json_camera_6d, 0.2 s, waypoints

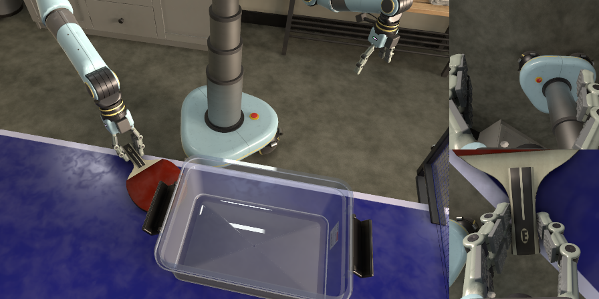R -266 13 1085, 18 77 61, -79 48 -38, 28. L 479 -275 1240, -1 61 79, -84 43 -34, 104. Camera 885, 1 -61 -79
{"right": {"position": [-0.266, 0.013, 1.085], "rotation": [0.581, 0.417, -0.698, -0.794, 0.477, -0.376], "gripper": 0.028}, "left": {"position": [0.479, -0.275, 1.240], "rotation": [0.549, 0.667, -0.504, -0.836, 0.432, -0.338], "gripper": 0.104}}

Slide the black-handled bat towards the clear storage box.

{"right": {"position": [-0.258, 0.005, 1.091], "rotation": [0.792, 0.250, -0.558, -0.563, 0.653, -0.507], "gripper": 0.001}, "left": {"position": [0.479, -0.275, 1.241], "rotation": [0.549, 0.667, -0.504, -0.836, 0.432, -0.338], "gripper": 0.104}}
